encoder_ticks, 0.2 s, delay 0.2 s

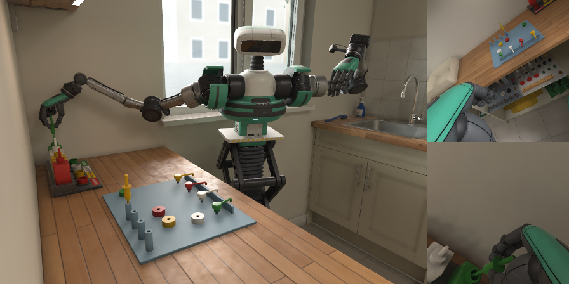R joints 139 127 -78 69 40 -77 -2, 12 -879 198, -2 -11 -99, 27 -96 10, 9, tips 14 35 124, 24 59 125, 6 59 125, -10 43 56, -22 42 51. L joints 115 91 -72 129 127 -84 -15, 298 236 337, 0 0 -100, -46 89 0, 96, tips 15 12 123, 21 -106 124, 4 -106 125, -13 -107 122, -28 -104 102. Torso joints 300. Base. Camera 1295 -510 438, -94 23 -26, 24 97 0
3628,3495,1162,2832,2502,1170,2024,9,14,35,124,24,59,125,6,59,125,-10,43,56,-22,42,51,3354,3085,1233,3514,3497,1091,1875,96,15,12,123,21,-106,124,4,-106,125,-13,-107,122,-28,-104,102,300,0,0,2048

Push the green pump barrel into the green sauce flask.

3652,3538,1103,2837,2509,1227,2030,0,15,47,120,23,52,123,6,53,122,-10,44,55,-22,42,51,3354,3085,1232,3514,3497,1091,1875,96,15,12,123,21,-106,124,4,-106,125,-13,-107,122,-28,-104,102,300,0,0,2048
